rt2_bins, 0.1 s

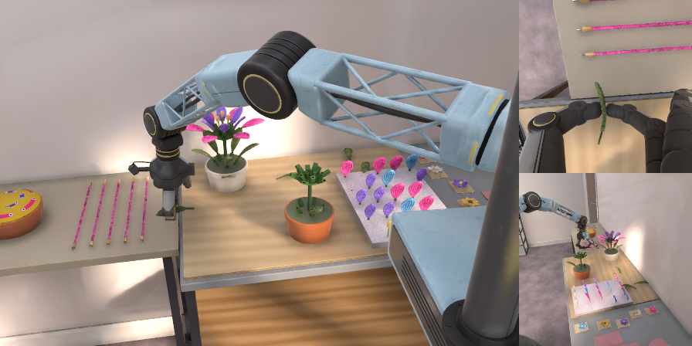R 737 627 65, 3 5 -100, 100 -6 3, 4, tips 0 -17 158, 30 117 163, 0 10 160, -30 120 161. Camera -433 467 864, 86 -6 -51, -9 -100 -3

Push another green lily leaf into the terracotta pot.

0 128 128 128 128 128 128 252 128 128 128 128 128 128 128 128 128 128 128 128
